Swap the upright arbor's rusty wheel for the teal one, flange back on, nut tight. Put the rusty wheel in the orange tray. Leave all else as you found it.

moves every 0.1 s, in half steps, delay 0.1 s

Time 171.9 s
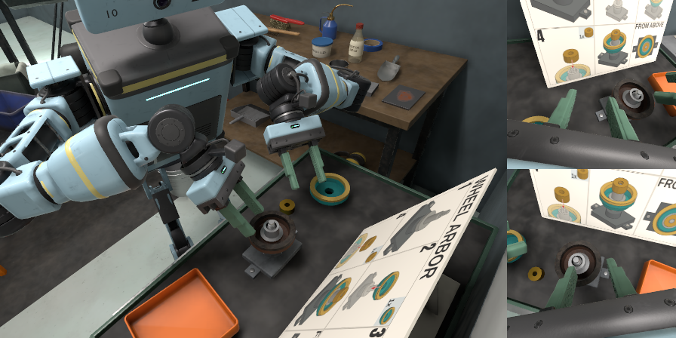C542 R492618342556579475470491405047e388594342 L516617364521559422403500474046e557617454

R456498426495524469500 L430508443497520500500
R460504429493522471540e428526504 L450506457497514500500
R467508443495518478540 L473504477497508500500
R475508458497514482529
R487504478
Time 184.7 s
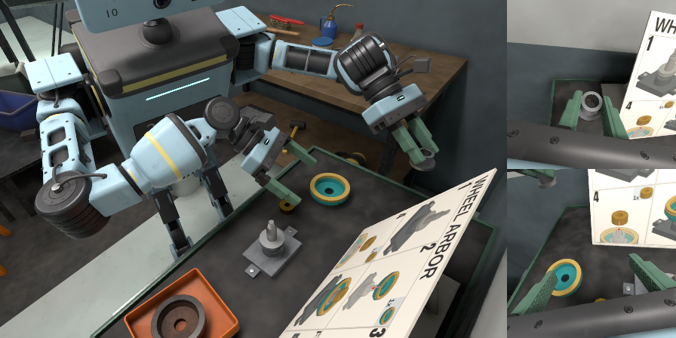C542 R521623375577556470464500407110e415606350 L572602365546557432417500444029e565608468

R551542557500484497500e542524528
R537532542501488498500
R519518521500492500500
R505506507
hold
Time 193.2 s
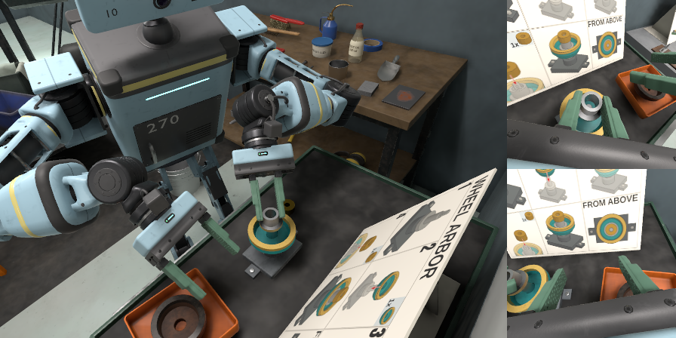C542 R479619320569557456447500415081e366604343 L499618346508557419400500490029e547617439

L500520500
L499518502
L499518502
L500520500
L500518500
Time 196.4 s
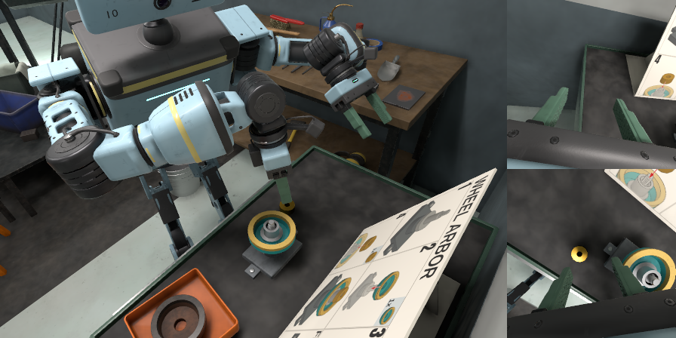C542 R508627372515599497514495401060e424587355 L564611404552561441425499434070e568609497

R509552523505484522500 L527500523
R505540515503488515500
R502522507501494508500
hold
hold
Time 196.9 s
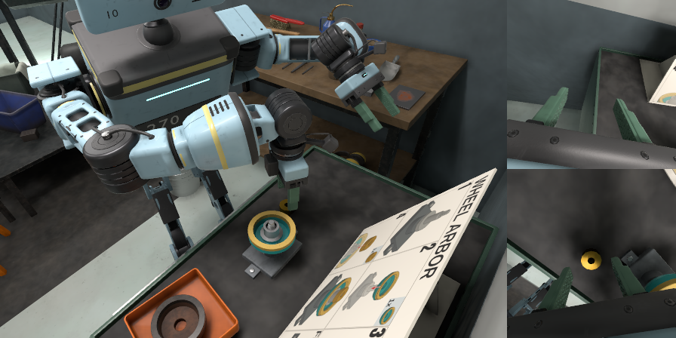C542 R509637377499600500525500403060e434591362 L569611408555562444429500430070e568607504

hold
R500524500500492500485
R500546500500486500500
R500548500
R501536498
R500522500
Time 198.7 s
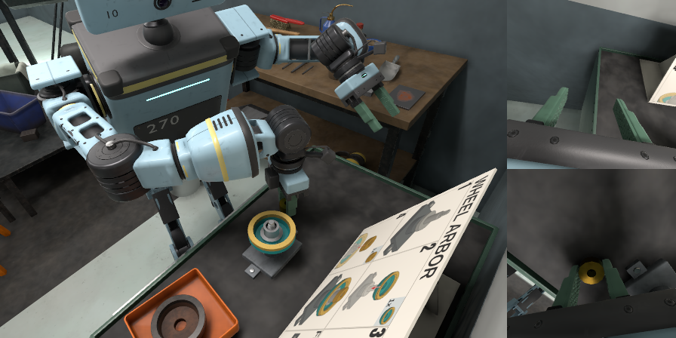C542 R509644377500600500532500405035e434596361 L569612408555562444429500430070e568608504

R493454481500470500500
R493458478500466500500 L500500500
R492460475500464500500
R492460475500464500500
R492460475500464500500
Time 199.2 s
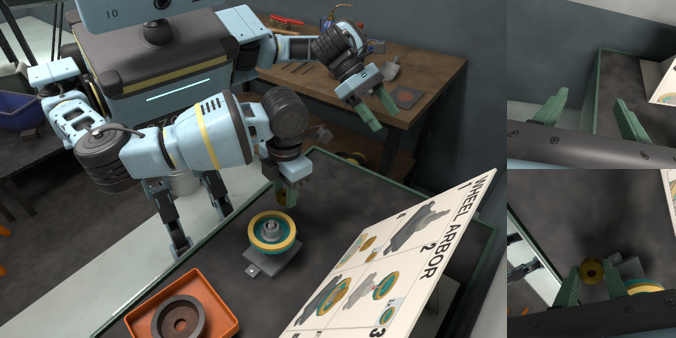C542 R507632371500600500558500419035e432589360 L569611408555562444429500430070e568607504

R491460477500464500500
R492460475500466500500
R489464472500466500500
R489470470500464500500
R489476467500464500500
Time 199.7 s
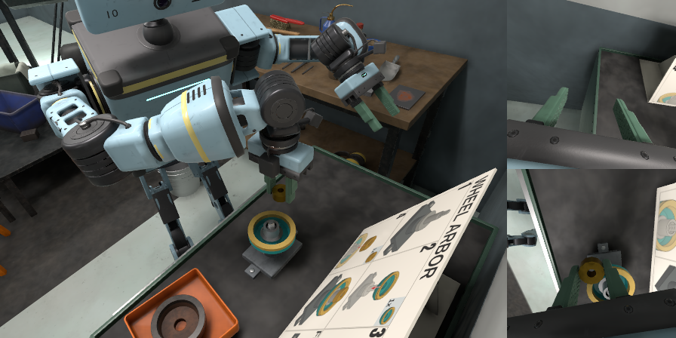C542 R505622364500600500582500442035e430584360 L569611408555562444429500430070e568607504

R489484464499464502500
R487490460497464500500
R485496459498466499500
R485500459500466500500
R487504463500468500500
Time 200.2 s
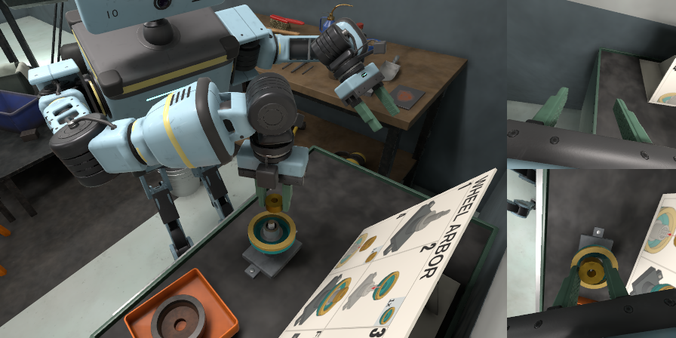C542 R501619353500600500596500473035e427582358 L569611408555562444429500430070e568607504

R491512474500478500500
R495520485500490500500
R498514493
hold
hold
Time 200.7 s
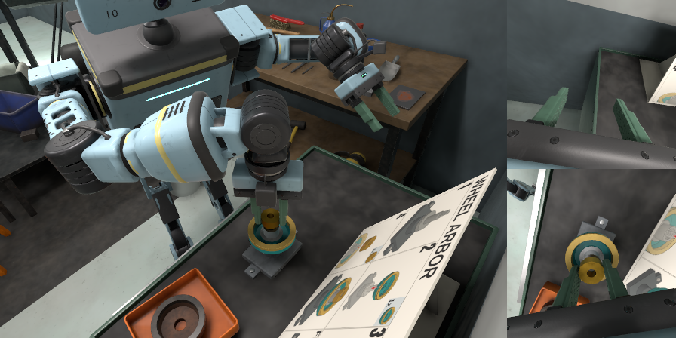C542 R500622348500600500599500487035e425584356 L569611408555562444429500430070e568607504

R502502501
R502508501
R500510500
R500508500500498500500
R500506500
R500506500
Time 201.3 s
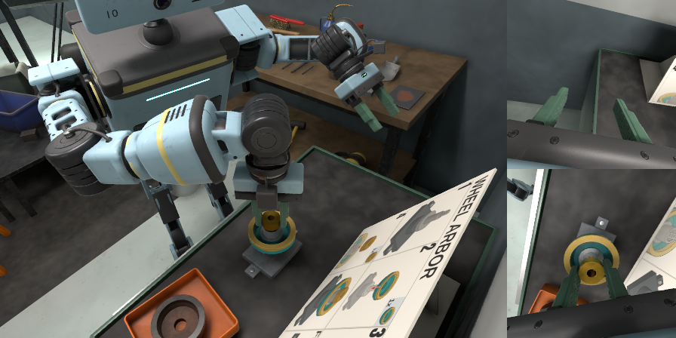C542 R500624348500600500599500487035e425585356 L569611408555562444429500430070e568607504

hold
hold
R500506500500520500500
R500506500500544500500
R500506500500568500500
R500506500500590500500
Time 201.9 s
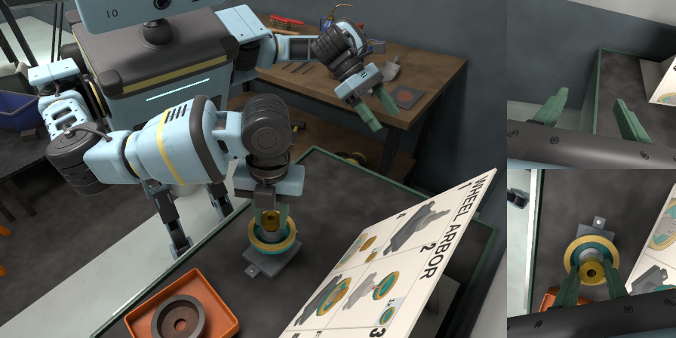C542 R500624348500600500596500472035e425585356 L569611408555562444429500430070e568607504

R500506500500600500500
R500506500500602500500
R500506500501602498500
R500506500501602498500
R500506500501602498500
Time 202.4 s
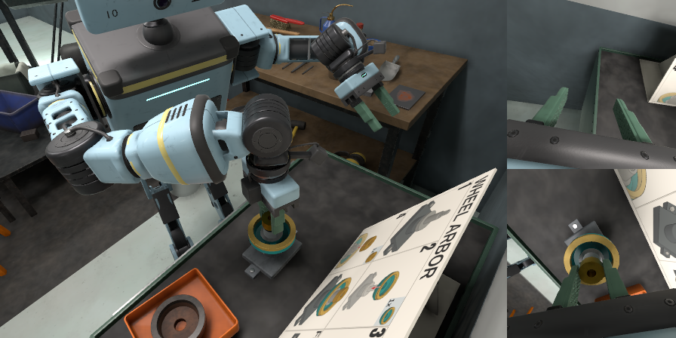C542 R500624348500600500538500408035e425585356 L569611408555562444429500430070e568607504

R500506500501602498500
R500506500501602498500
R501506498501600498500
R501506498501600498500
R500506497501602498500
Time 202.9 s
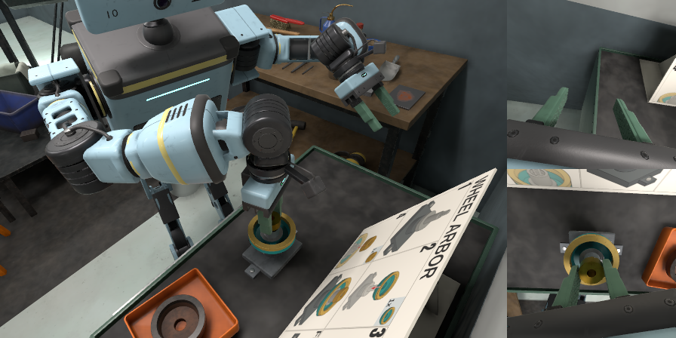C542 R500624348500600500447500415035e425584356 L569611409555562444429500430070e568607504

R498506499501604498500
R498506499500602497500
R500506497500602497500
R500506497501602498500
R500506497501602498500
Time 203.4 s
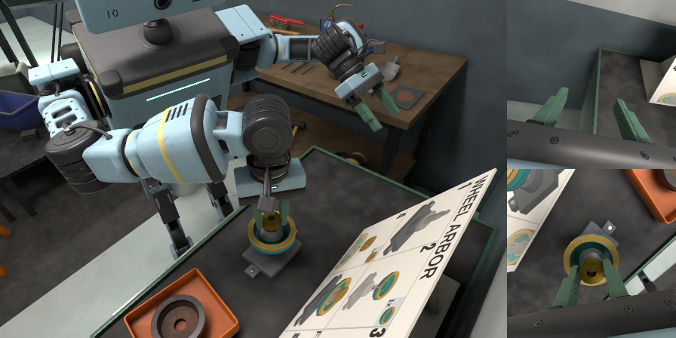C542 R500624348500600500400500493035e425584356 L569611409555562444429500430070e568607504

R498506499501602498500
R498506499500602497500
R498506499500602497500
R498506499500602497500
R498506499498596499510e498494499
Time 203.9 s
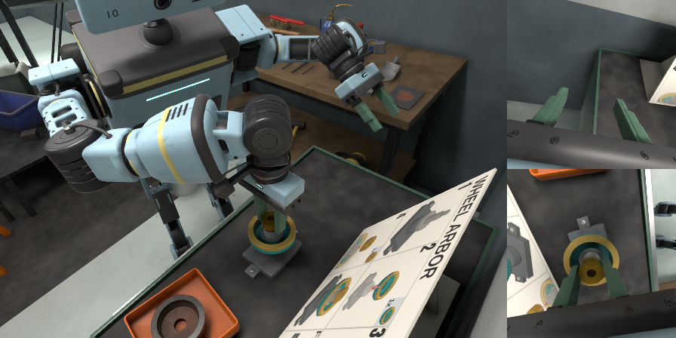C542 R500624348500600500436500577035e425584356 L569611408555562444429500430070e568607504

R498506499500560500509
hold
R500504500498504499500
R500500500498494499500
R500498500500454500500
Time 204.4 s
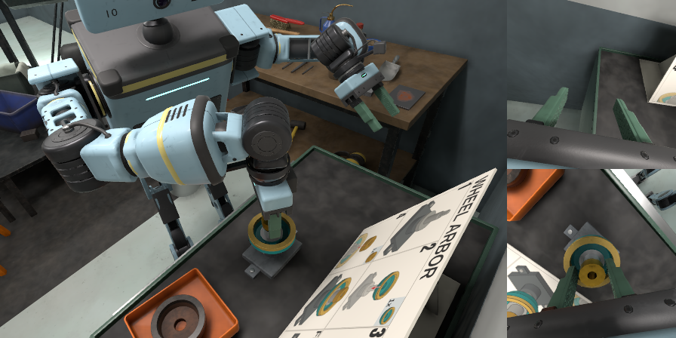C542 R500625348500600500477500597044e424583356 L569611408555562444429500430070e568607504

R502500501500412500500
R502502501500394500500
R500500500500390500500
R501498498500390500500
R500498500499390502500
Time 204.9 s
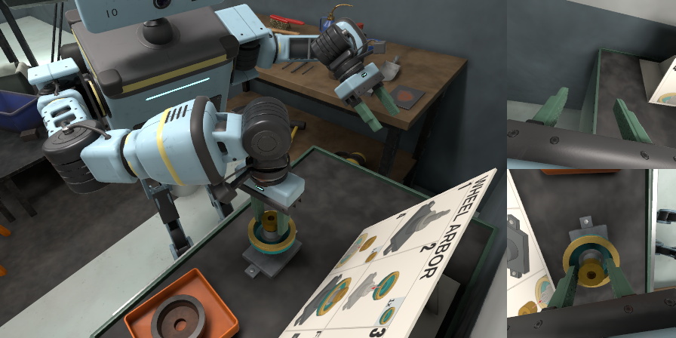C542 R500625348500600500417500555044e424584355 L569611408555562444429500430070e568607504

R500500500499390502500
R500500500500390500500
R500500500500390500500
R500500500500390500500
R500500500500390500500
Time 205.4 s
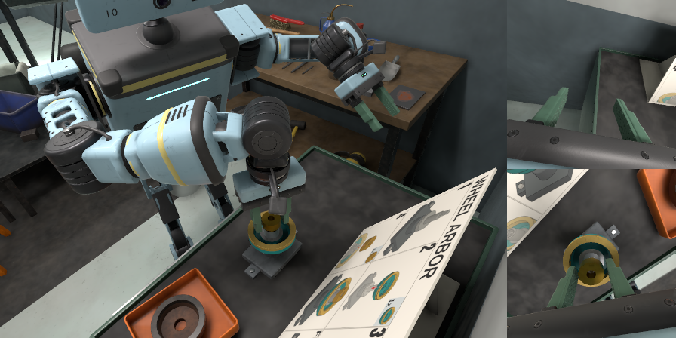C542 R500624348500600500410500456044e424584356 L569611408555562444429500430070e568607504

R500500500500390500500
R500500500500390500500
R500500500500390500500
R500500500500390500500
R500500500500390500500
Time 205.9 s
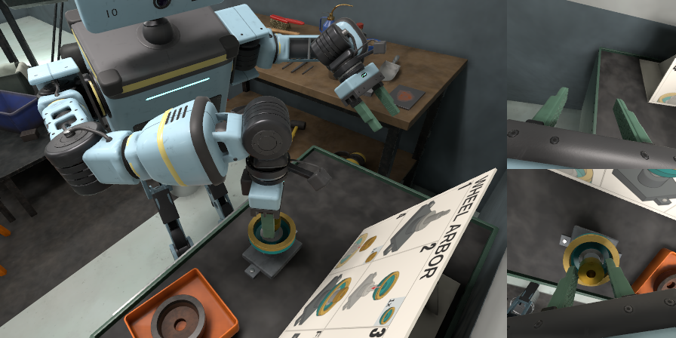C542 R500624348500600500492500400044e425585356 L569611408555562444429500430070e568607504

R500500500500390500500
R500500500500390500500
R500500500500390500500
R500500500500390500500
R500500500500390500500
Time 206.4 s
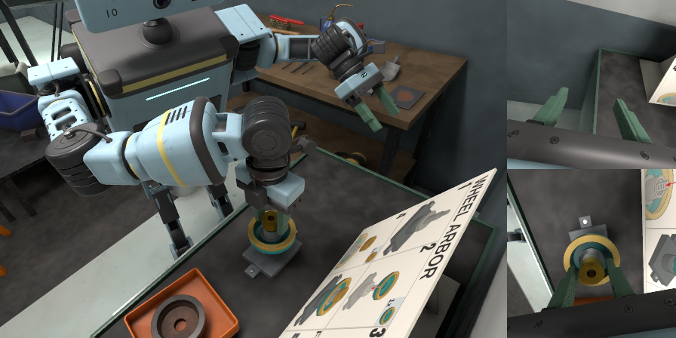C542 R500624348500600500582500443044e425585356 L569611408555562444429500430070e568607504

R500500500500390500500
R500498500497390500500
R500498500497390500500
R500500500500390500500
R500500500502390501500
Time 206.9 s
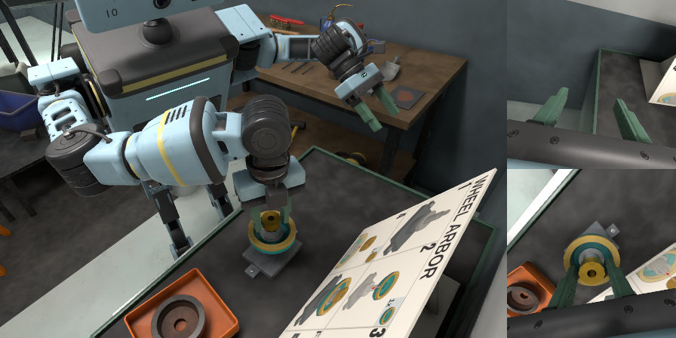C542 R500624348500600499591500542044e425585355 L569611408555562444429500430070e568607504

R500500500499392502500
R500498500499398502500
R500500500500436500500
R500500500500478500500
hold
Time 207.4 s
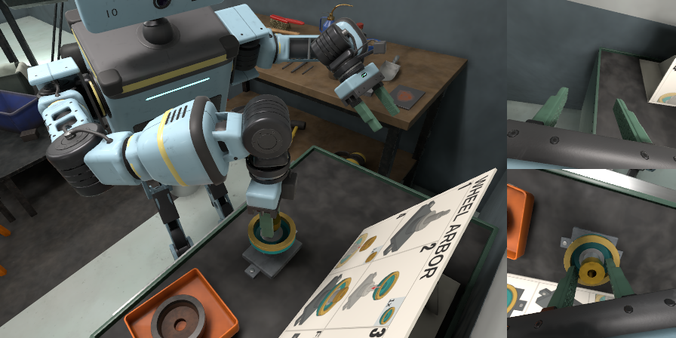C542 R500624348500600500524500597044e425586356 L569611408555562444429500430070e568607504

R500500500500500500480
hold
hold
hold
hold
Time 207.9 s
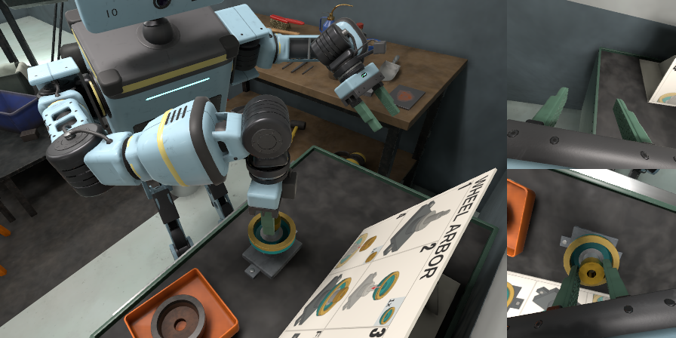C542 R500624348500600500522500598035e425586356 L569611408555562444429500430070e568607504

hold
R500500500500546500500
R500500500500592500500
R500500497500610500500
R500500497501610498500
R500500497501610498500
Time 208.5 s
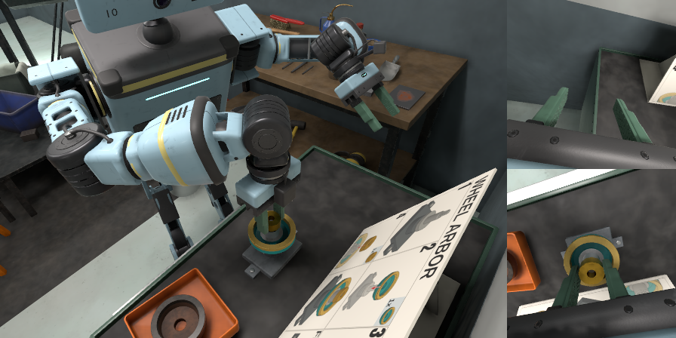C542 R500624349500600500577500564035e425586356 L569611409555562444429500430070e568607504

R500500497501610498500
R500500497501610498500
R500500497501612498500
R500500497500612497500
R498500499500610497500
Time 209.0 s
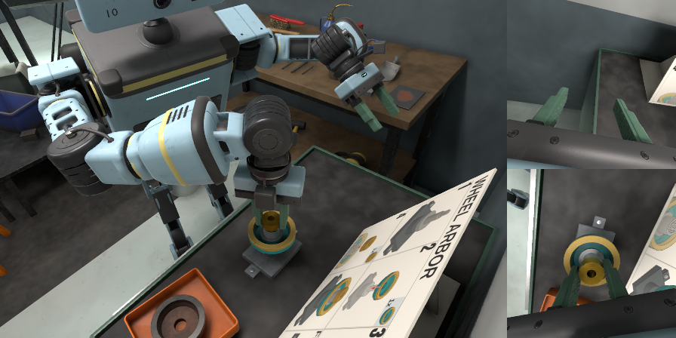C542 R500624349499600500594501466035e425585356 L569611409555562444429500430070e568607504

R498500499500610497500
R498500499500610497500
R498500499500610497500
R498500499498610499500
R498500499498610499500
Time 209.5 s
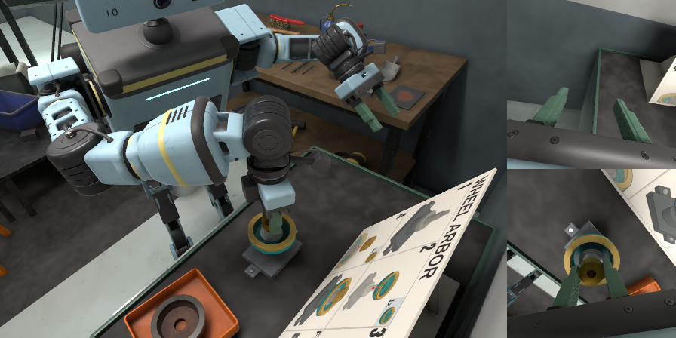C542 R500624348500600500518500402035e425585356 L569611408555562444429500430070e568607504

R498500499498610499500
R498500499498610499500
R498500499498610499500
R498500499498610499500
R498500499498612499500
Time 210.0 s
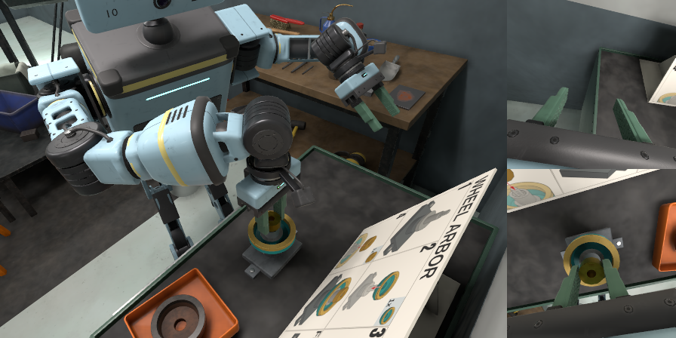C542 R500624348500600500425500434035e425585356 L569611408555562444429500430070e568607504

R498500499500612500500
R498500499500610500500e497490500
R500500500498610499500
R500500500500610500500
R500500500500610500500
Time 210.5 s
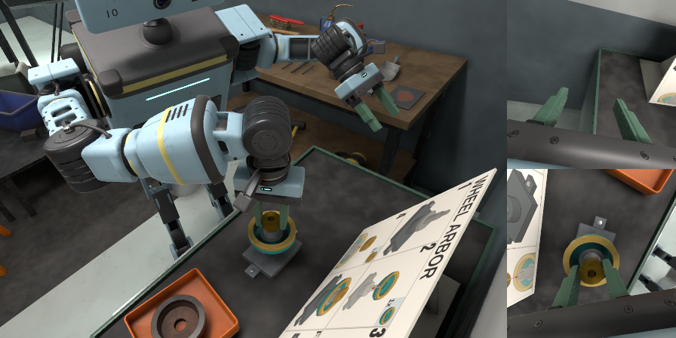C542 R500624348500600500405500532035e424583356 L569611408555562444429500430070e568607504

R500500500498610499500
R500500500498610499500
R500500500498602499510
R500500500498564499509
hold
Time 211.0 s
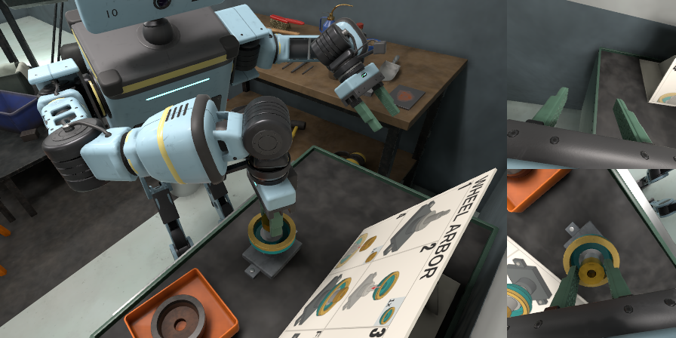C542 R500624348500600500473500596044e424583356 L569611408555562444429500430070e568607504

R501500498500504500500
R501500498500492500500
R500500500500454500500
R500500500500412500500
R500500500500392500500
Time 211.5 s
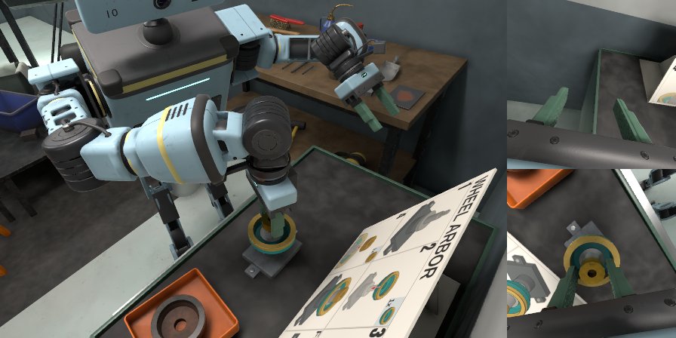C542 R500624348500600500455500589044e424583356 L569611408555562444429500430070e568607504

R500500500500390500500
R500500500500390500500
R500500500499390502500
R500500500499390502500
R500500500500390500500
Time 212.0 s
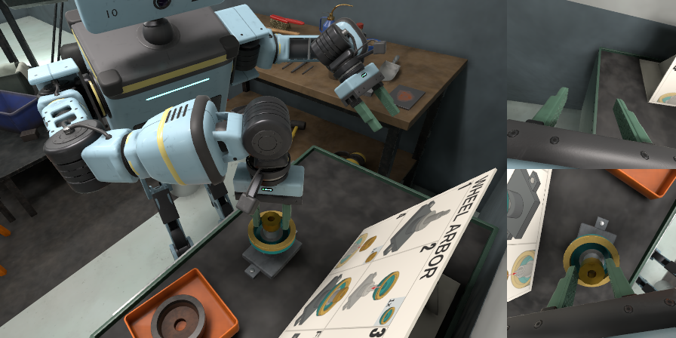C542 R500624348500600500400500506044e424584356 L569611408555562444429500430070e568607504

R500500500500390500500
R498500499500390500500
R500500500500390500500
R500500500500392500500
R500500500500390500500
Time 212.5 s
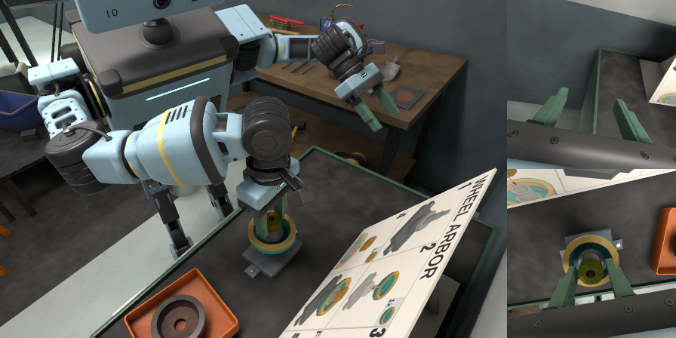C542 R500624348500600500444500417044e425584356 L569611408555562444429500430070e568607504

R500500500500390500500
R500500500498390499500
R500500500498390499500
R500500500500390500500
R500500500499390502500
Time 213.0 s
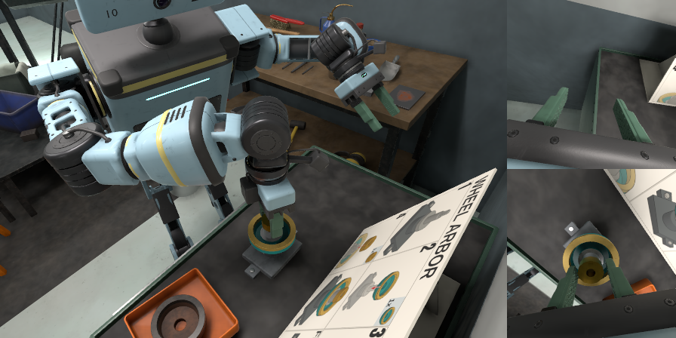C542 R500624348500600500543500410044e424585355 L569611408555562444429500430070e568607504

R502500501499390502500
R502500501500390500500
R500500500500390500500
R498500499499390502500
R500500500499390502500
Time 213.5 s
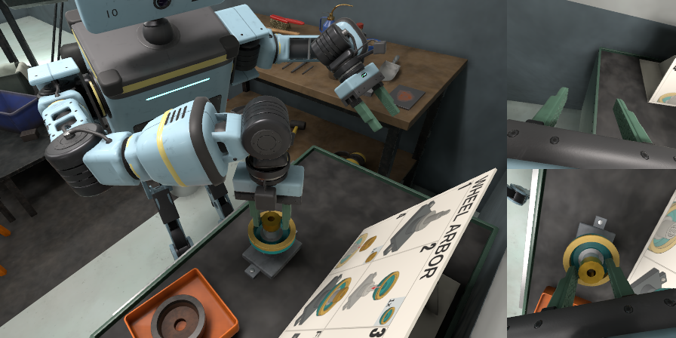C542 R500624348500600500600500492044e425585355 L569611408555562444429500430070e568607504

R500500500500390500500
R500500500500390500500
R500500500499390502500
R500500500499390502500
R500500500500398500500
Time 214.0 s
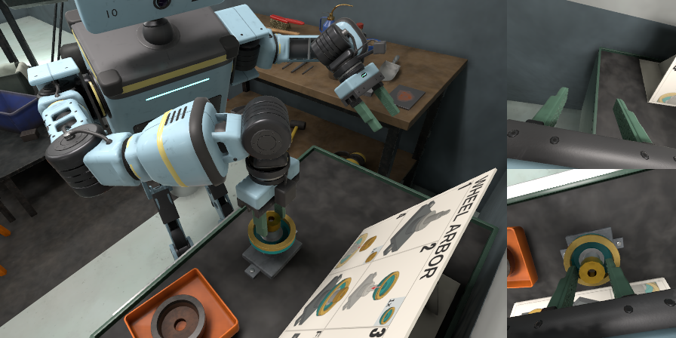C542 R500624348500600500557500582044e425586355 L569611408555562444429500430070e568607504

R500500500500438500500
R500500500500478500500
hold
R500500500500500500480
hold
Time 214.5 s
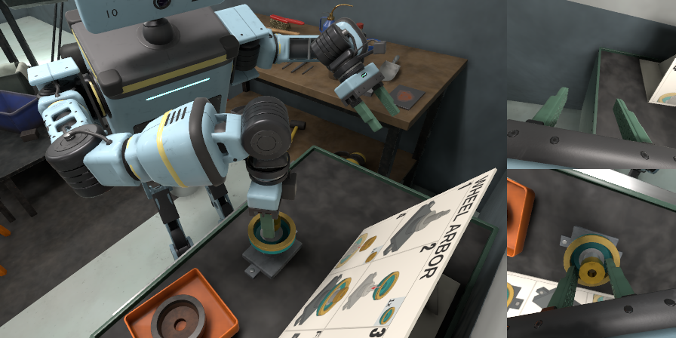C542 R500624348500600500522500598043e425586355 L569611408555562444429500430070e568607504

hold
hold
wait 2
R498500499500546500500
R498500499500592500500
R498500499500610500500
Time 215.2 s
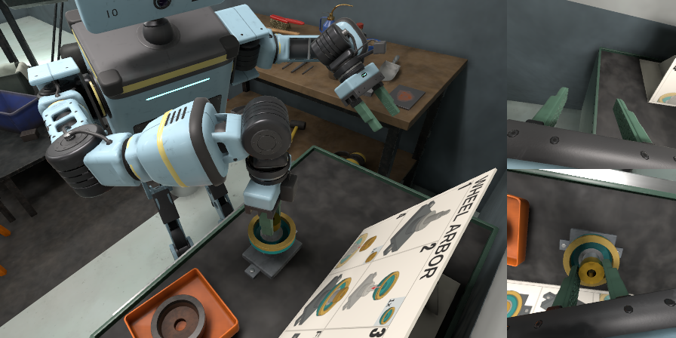C542 R500624348500600500544500590035e425586355 L569611408555562444429500430070e568607504

R498500499500612500500
R498500499500610500500
R498500499500610500500
R498500499501610498500
R498500499501610498500
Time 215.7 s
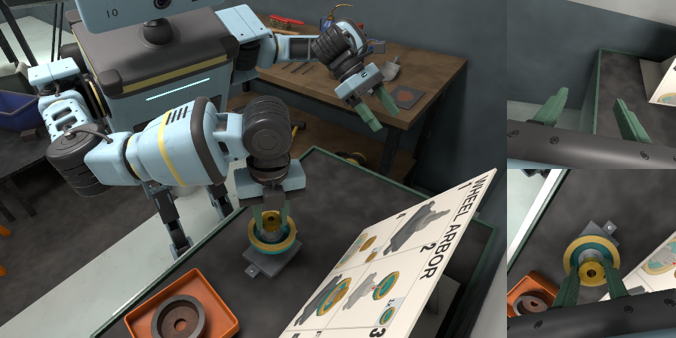C542 R500624348500600499600500507035e425586356 L569611408555562444429500430070e568607504

R498500499501612498500
R500500500500612500500
R500500500500610500500
R498500499501610498500
R498500499501610498500
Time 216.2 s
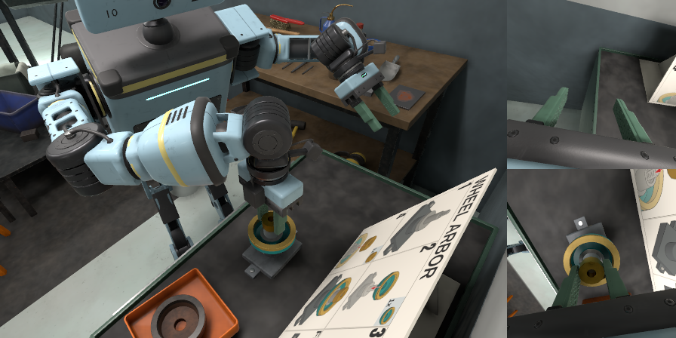C542 R500625348500600500557500418035e425585356 L569611408555562444429500430070e568607504

R498500499500610500500
R498500499500610500500
R500500500500610500500
R498500499500610500500
R498500499500610500500
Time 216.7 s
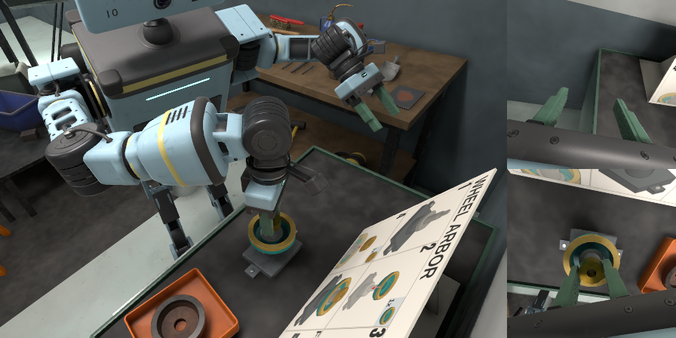C542 R500625348500600500458500409035e425585355 L569611408555562444429500430070e568607504

R498500499500610500500
R498500499501610498500
R498500499501610498500
R498500499501612498500
R498500499500612500500
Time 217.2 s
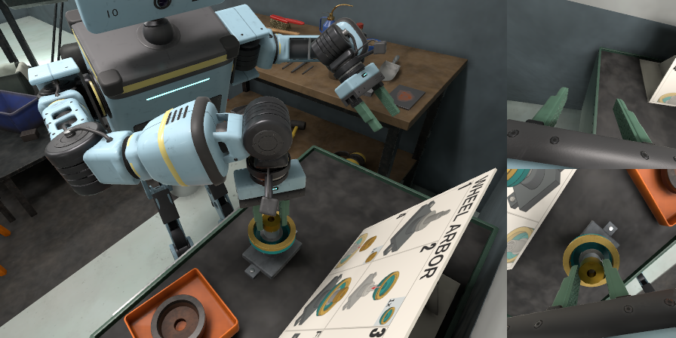C542 R500625349500600500400500491035e425585355 L569611408555562444429500430070e568607504

R498500499500610500500
R498500499498610499500e496490499
R498500499500610500500
R498500499500610500500
R498500499498602499510
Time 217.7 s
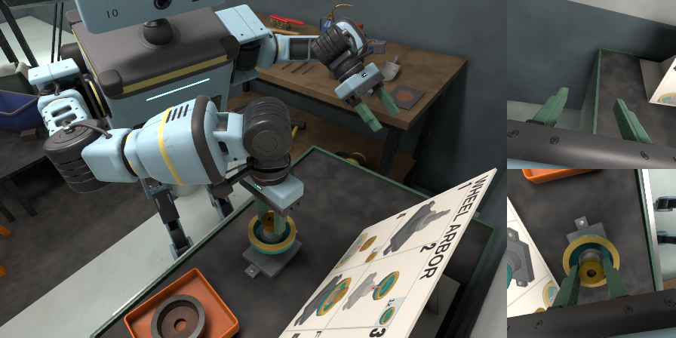C542 R500625348500600500442500581035e424583356 L569611409555562444429500430070e568607504

R498500499500564500509
R500500500500524500500
R502500501
R502500501500492500500
R500500500500452500500
